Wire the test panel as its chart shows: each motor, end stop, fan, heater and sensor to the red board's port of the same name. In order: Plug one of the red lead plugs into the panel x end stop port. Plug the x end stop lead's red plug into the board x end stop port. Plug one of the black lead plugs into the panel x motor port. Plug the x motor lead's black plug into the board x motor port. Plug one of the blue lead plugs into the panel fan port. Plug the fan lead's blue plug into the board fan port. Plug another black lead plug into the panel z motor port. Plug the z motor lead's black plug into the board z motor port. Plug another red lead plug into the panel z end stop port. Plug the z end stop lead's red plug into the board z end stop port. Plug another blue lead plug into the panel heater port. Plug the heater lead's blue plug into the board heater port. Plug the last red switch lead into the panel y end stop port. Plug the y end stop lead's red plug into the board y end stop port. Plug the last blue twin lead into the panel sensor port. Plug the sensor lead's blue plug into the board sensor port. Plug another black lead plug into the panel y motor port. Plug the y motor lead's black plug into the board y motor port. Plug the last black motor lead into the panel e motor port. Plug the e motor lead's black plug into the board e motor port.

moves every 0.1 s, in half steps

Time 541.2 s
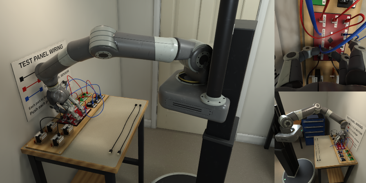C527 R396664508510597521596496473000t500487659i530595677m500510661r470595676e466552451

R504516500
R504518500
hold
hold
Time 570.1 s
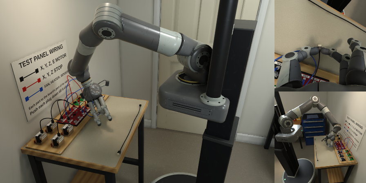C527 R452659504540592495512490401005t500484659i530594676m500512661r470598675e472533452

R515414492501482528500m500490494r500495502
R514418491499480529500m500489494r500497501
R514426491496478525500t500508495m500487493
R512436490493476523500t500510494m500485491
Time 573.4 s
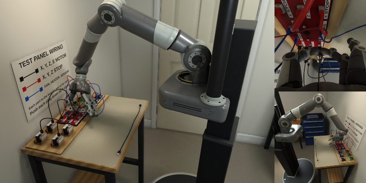C527 R415659503490588453596496473004t500484659i530594677m500511661r470594677e473529488

R501518503500502500500
R501520503
R500516500
R499510497
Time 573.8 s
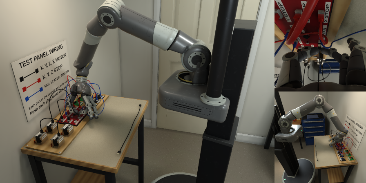C527 R415663503490588453596496472004t500484659i530594677m500511661r470594677e472531489

R499508497
hold
R499502502502500501500
R502500505516500499500
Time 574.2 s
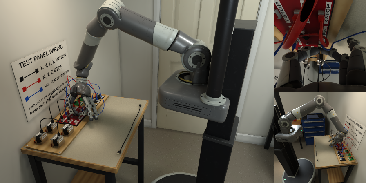C527 R415664503490588453596496472004t500484659i530594677m500511661r470594677e471532488

R504498509530498498500
R505498512536498496500
R505498512536500496500
R504498509524500497500t500508496
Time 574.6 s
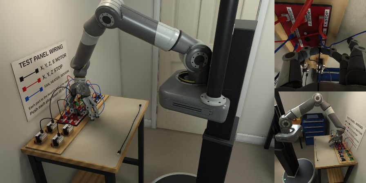C527 R416664506492596475596501473004t500484659i530594677m500512661r470594677e472528474

Rt500509495m500487493
Rt500507496m500490494
Rt500508496m500488494
Rt500507496m500489494
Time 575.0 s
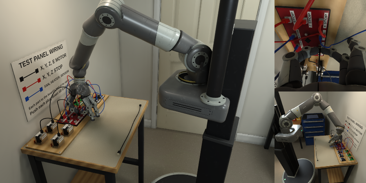C527 R416664506493597479596501473004t500484659i530594677m500512661r470594677e472528471

hold
hold
Rt500509495i500501499m500486492r500501499
R498502499t500510494m500485491
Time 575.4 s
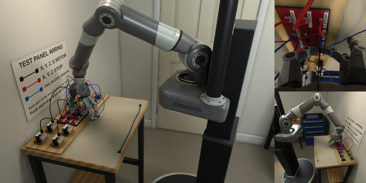C527 R416664506493597479596501473004t500484659i530594677m500512661r470594676e472528471

R497504501
R500506500m500484491
R500508500t500512493m500482489
R501510498t500514491m500479486
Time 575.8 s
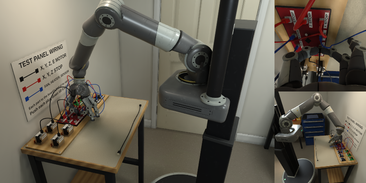C527 R416664506493597479596501473004t500484659i530595676m500512661r470595676e472528471

R501510498t500515490m500476484
Rt500517489i500499500m500474482r500500501
Rt500519488m500471480
Rt500519487m500470478
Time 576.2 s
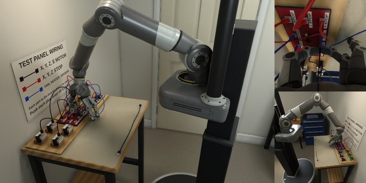C527 R416664506493597479596501473004t500484659i530594676m500512661r470596676e472528471

Rr500499500
R501512498
R501516498
R501518498
R501520498
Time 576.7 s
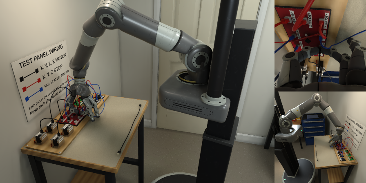C527 R416665506492597479596502473004t500484658i530594676m500512661r470595676e472528472

hold
hold
hold
R501504498
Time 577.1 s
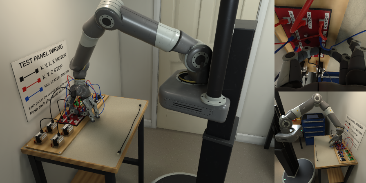C527 R416666506493597479596501473004t500484659i530594676m500512661r470595676e472529472

R501498498
R501496498
Rt500519488i500500501m500472480r500499500
Rt500519487m500471479
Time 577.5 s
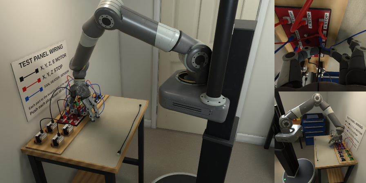C527 R416665506493597479596501473004t500484659i530594676m500512661r470595676e472529471

Rt500520486m500470477
Rm500470478r500501500
R500500500t500515490i500508496m500477484r500509496
R500502500t500505495i500520488m500492493r500520489
Rt500498498i500521487m500503498r500523487
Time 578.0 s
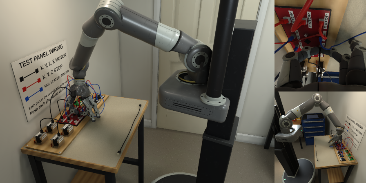C527 R416665506493597479596501473004t500484659i530602673m500512661r470602672e472529471

R500500500t500497499i500516489m500505499r500519487
R503494504i500513491m500505500r500513490
R505488507i500509493r500508493
R512476508i500506495m500501500
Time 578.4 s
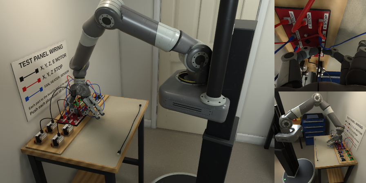C527 R417665506493597479596501473011t500482658i530621660m500516660r470622659e472528472

R521460507501500503500
R544448498498498504500i500505496
R567444487495498504500
R583452480494500504500i500503497
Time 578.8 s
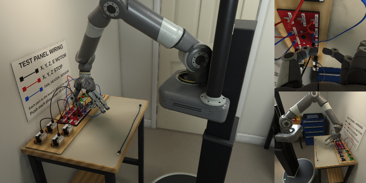C527 R426654506490597478596504474012t500481658i530624658m500517660r470625657e479516471

R592460471492500503500
R593470460489500499500
R586476450489500499500
R572490434489498499500
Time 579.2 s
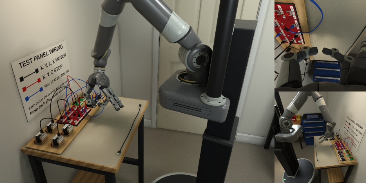C527 R443647499488595472596504473012t500481658i530625657m500517660r470625657e491502470

R562504419488498496500e524478483
R554512413487500495500e516488481
R551512409487500495500
R550512411488500496500
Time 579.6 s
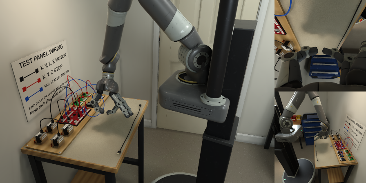C527 R456648481490593464596500473012t500481658i530625657m500517660r470625657e496498467

R550516411488498496500t500501500
R548524412488498498500
R542532414488500498500
R539540415489500499500
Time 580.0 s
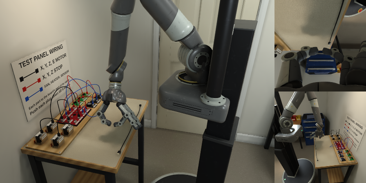C527 R468653458492589456596496473011t500482658i530625657m500517660r470625657e496499464

R538546418489500499500e465536475
R531542431490500497500e465538475
R523534447494500499500e471532483
R516522465496500500500e479522489
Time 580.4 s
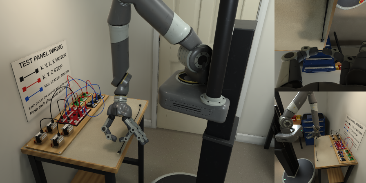C527 R474662443493587450596493474011t500482658i530625657m500517660r470625657e490506460

R511514479496500500500e486516493
R505506489e495508497
hold
hold
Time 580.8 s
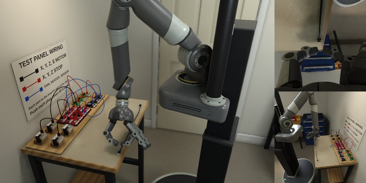C527 R476664440493586449596493474011t500482658i530625657m500517660r470625657e488508459

hold
R500522500
R500540500
R498540499
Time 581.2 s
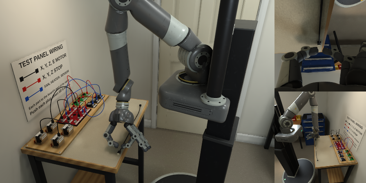C527 R476667440493586449596493474011t500482658i530625657m500517660r470625657e484512458

R498530499
R502518501
R502512501
hold
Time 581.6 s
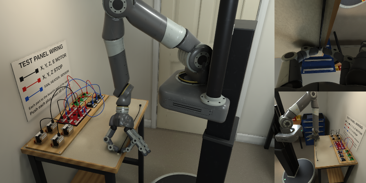C527 R476673440492585449596493474011t500483657i530625657m500517660r470625657e481517458

Rt500499501
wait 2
Rt500504501m500495500
hold
Rm500495500
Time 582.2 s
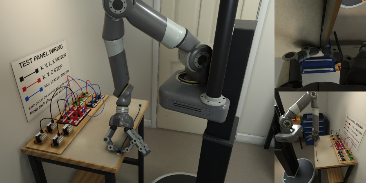C527 R476673440492586449596493474006t500484658i530625657m500514660r470625657e481517458

Rt500499500m500499500
Rt500500499i500497503m500497498r500496503
Ri500493506r500494505
Rt500502499i500493506r500494505
Rr500495504
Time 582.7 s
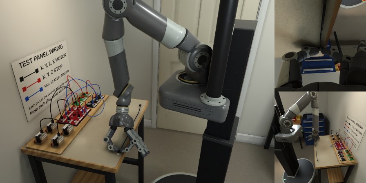C527 R476673440492586449596493474006t500484657i530619662m500513660r470620661e481517458

Ri500495504r500494504
Ri500495504r500494504
hold
R502498501t500503499i500499501m500495498r500498502
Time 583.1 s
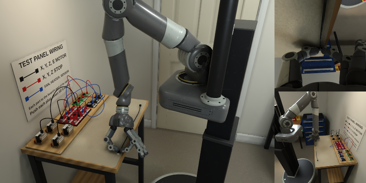C527 R476673440492586449596493474006t500484657i530614666m500513660r470613665e481517458

R502490501i500501499r500500501
R500482500i500503498
R500472500t500504498i500502499m500495497r500498501
R500472500t500505498i500498502m500494497r500495503
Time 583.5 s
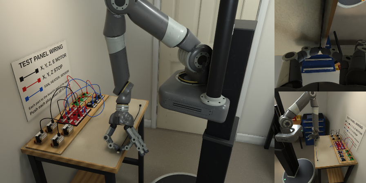C527 R476670440492586449596493474005t500484658i530617664m500512660r470613666e483513458

R500480500m500493497r500493504
R500490500t500506497i500496503m500492496r500492505
Ri500496503r500492505
R500498500i500496503m500491495r500492505
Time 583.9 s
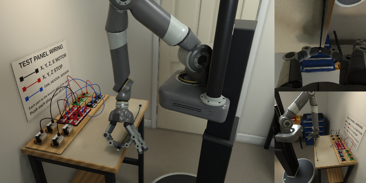C527 R476667440492586449596493474005t500484658i530612667m500513660r470604671e486510459

Rr500492504
hold
R495490504507498499500
R483470511520498497500i500499501r500497501
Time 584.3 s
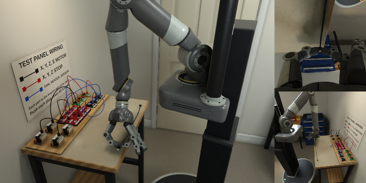C527 R476666440493586449596493474005t500484658i530609669m500513660r470597675e487509458

R476456517530500495500t500506497m500490495
R473454518532500494500t500508496m500488494
R468456519532498494500t500509495m500486492e568458452
R461458523534498495500t500510494m500484491
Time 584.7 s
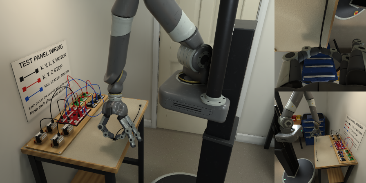C527 R471658444497594467596494474005t500484658i530608670m500512660r470595676e502497451

R458462525534498495500t500511494m500483490r500501500
R443468536533500492500t500512493m500482489
R425472549533500492500
R417476556536498491500m500481488
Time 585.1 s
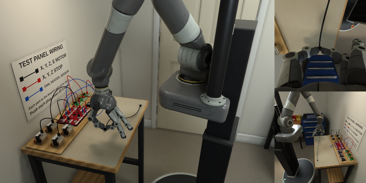C527 R458649453503600493596496474004t500484658i530608670m500512660r470596676e508498437

R415478555536498491500
R416480554536500491500
R413484552536500491500
R408490543535498493500
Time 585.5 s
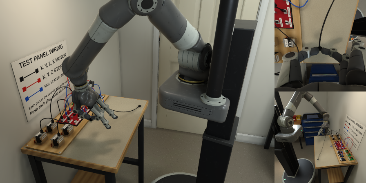C527 R440644466510598518596495473004t500484658i530608670m500512660r470596676e501511424

R405496532532498494500
R402504519530500493500
R408512509530500493500
R428522492530500493500
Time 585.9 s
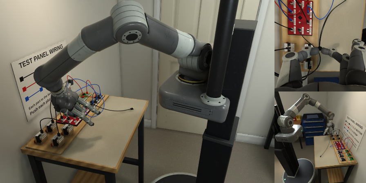C527 R419645471516590540596495473004t500484658i530608670m500512660r470596676e490532418

R455528479527502491500
R474524480520502492500
R485516486513502497500
R495508493506500501500i500499500m500482490r500498501
